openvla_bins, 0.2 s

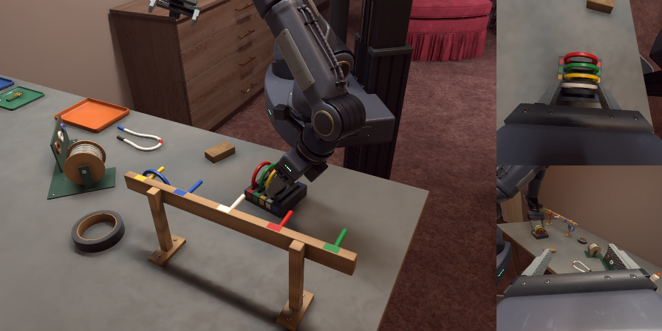R -214 -427 1155, -1 66 -75, -95 -24 -20, 110. L 73 33 856, -34 51 79, 67 -46 59, 69. Camera 580, -6 -81 -58

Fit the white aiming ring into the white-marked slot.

128 128 128 128 128 128 255 128 132 131 128 128 128 137
